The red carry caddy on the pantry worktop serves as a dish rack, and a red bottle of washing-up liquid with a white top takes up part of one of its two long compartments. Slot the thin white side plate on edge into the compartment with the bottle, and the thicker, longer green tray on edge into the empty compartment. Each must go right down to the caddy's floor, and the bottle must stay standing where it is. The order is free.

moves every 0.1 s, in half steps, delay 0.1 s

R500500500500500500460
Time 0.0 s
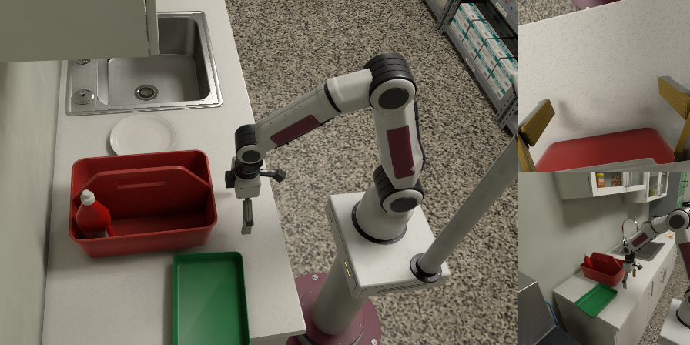C552 R518791440500600500519500402144

R502492493501496504460
R506482479503490513460
R510472463507482523500
R514468449507476530460
R517468439508472538460
R518472435507468539460
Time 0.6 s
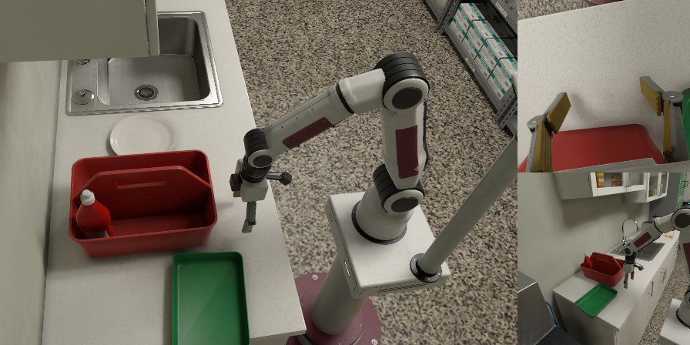C552 R519786434486599503529507405088

R519476432505466540460
R519480432505464540468
R519484432502462540500
R517486431501460538500
R517488431497458534500
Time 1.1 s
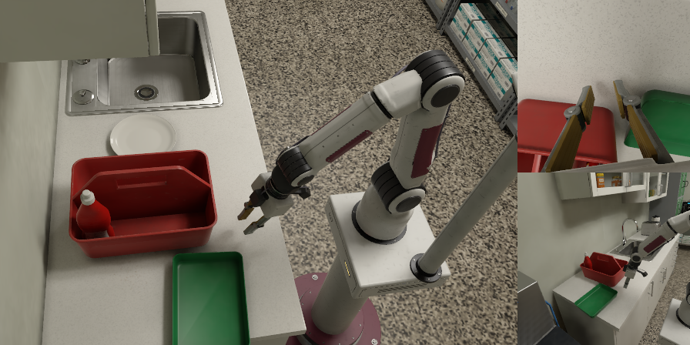C552 R522783423462593502545520413031

R515488430496456532500
R510490431493456529500
R506492432492456525500
R503494435491456521500
R501496439492456515500
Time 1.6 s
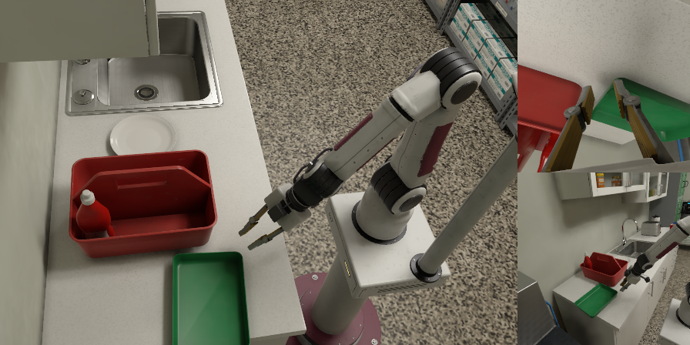C552 R524781410446583486562529427031

R501496445492458512500
R500496456494464508500
R500496463494468505500
R500494469494472502500
R500490466494468500500
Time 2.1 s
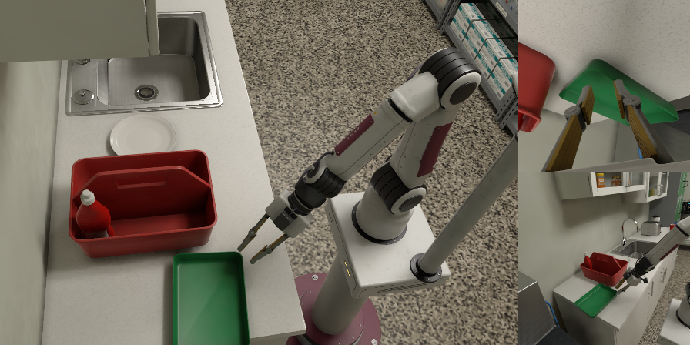C552 R524780401445578469576531443031

R501486460494462500500
R504482458496456498500
R505478456496452495500
R506472458499450493500
R506470458501448489500
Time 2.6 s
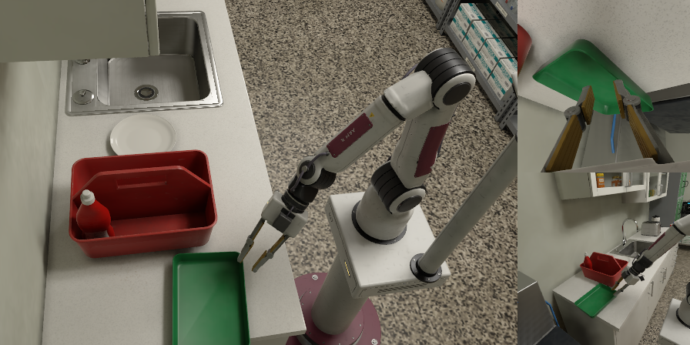C552 R524776393456577454589529464031

R506470461503446487500
R506476461506448485500
R503488463506450485500
R502506465507456486500
R498526470505464488500
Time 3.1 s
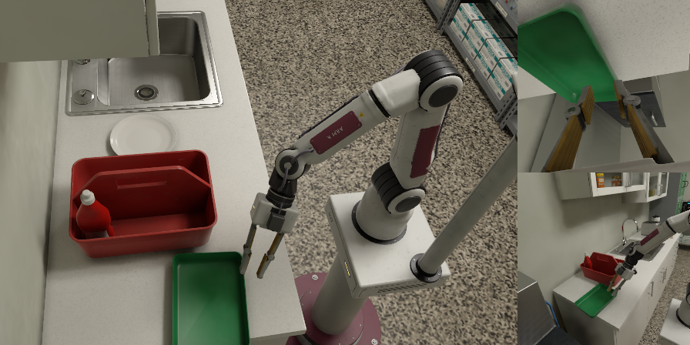C552 R525772385480581445598521496031

R497538474504476492500
R496534483502486496500
hold
R497510497
hold
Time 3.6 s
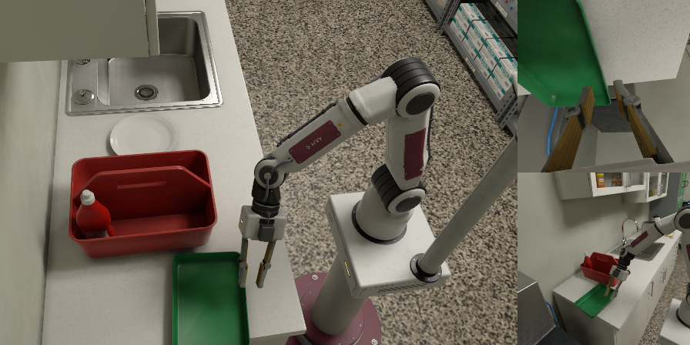C552 R524777381492583444598517510031

hold
hold
R496524495
R491548489
R490568485
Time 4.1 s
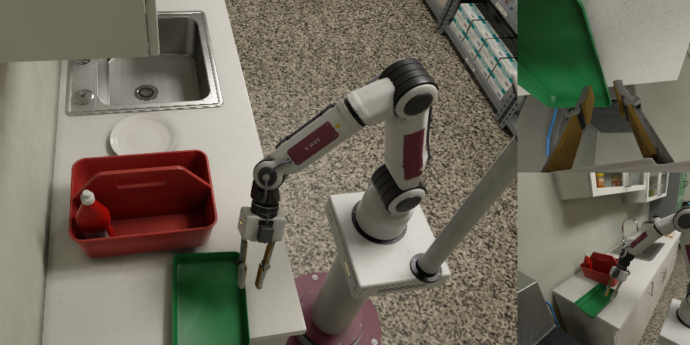C552 R524780380492583444598517510031

R490572485
R490568488
R491558489
R495540494
hold
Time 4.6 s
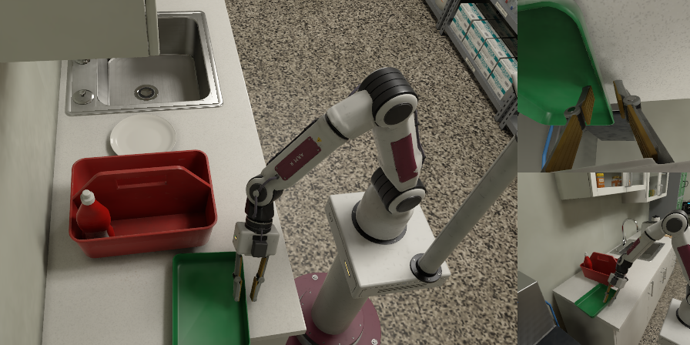C552 R522792378492583444598517510031

R499510498
R500502500500500500468
hold
R500500500
hold
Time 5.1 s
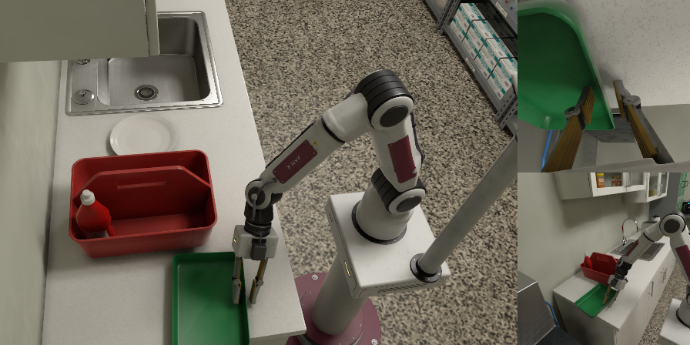C552 R522793378492583444598517510029

hold
hold
hold
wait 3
R499472498
R499442496499500498500
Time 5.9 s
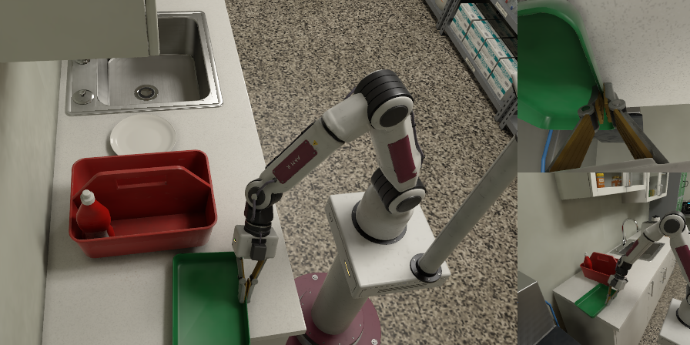C552 R522793378492583444598517510002

R497406481495500497500
R494384468491500495500
R486366465486504493500
R478356471484508490500
R470350483481514487500
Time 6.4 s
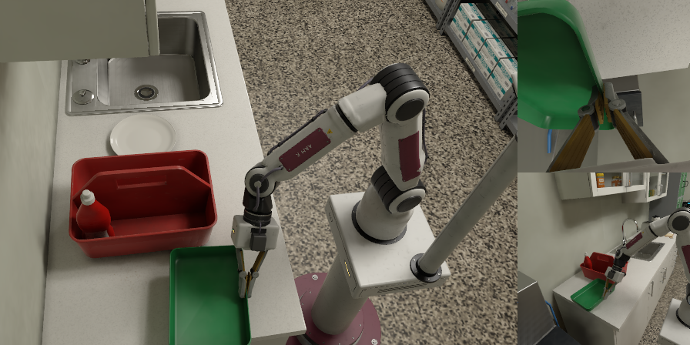C552 R520772373494580440599513508002

R463348497479518484500
R456352513477522482500
R451354528478524480500
R445360541478528480500
R442364552478530477500
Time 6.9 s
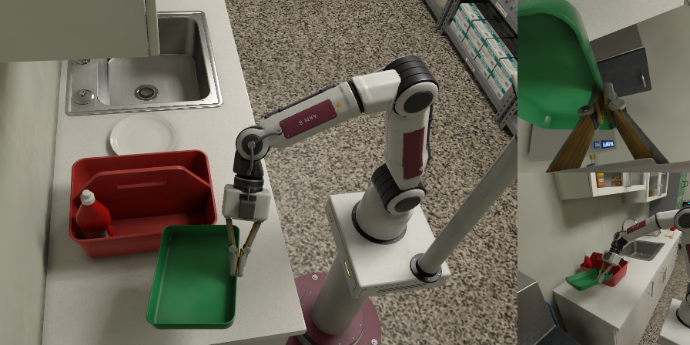C552 R512744375494572431600501493002

R439370561478532477500
R437374568478534477500
R437378574478536477500
R435382578479536476500
R433386585478536474500
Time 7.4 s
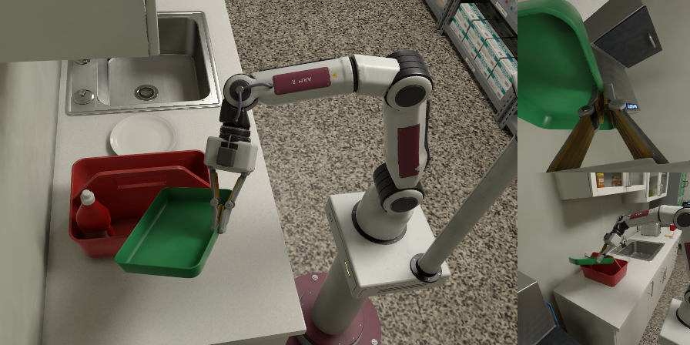C552 R500720388488563423594483472002

R433392588478536474500
R432400594477538472500
R429408596477538472500
R429424599476538471500
R429440602476536471500
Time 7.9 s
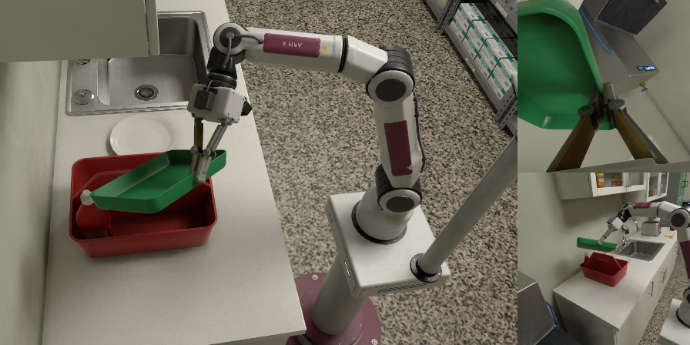C552 R487701406480555419580461454002

R430458603474536469500
R429474602474534469500
R430492600474534467500
R431504598474532467500
R432516594473532465500
